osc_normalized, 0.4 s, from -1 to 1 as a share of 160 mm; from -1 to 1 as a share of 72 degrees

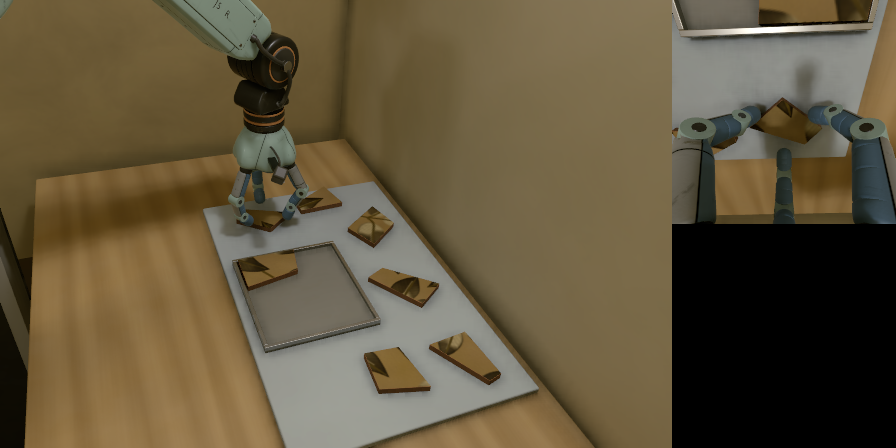R 503 181 39, 0 0 -100, -79 62 0, 57, tips 0 -36 147, 32 18 146, -31 18 147. Base. Camera 218 -543 580, 40 70 -59, 88 -46 6

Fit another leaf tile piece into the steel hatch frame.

[-0.001, 0.000, -0.082, 0.000, 0.000, 0.000, 0.21, 0.000, 0.000, 0.000, 0.000, 0.000, 0.000, 0.000, 0.000, 0.000, 0.000, 0.000, 0.000]
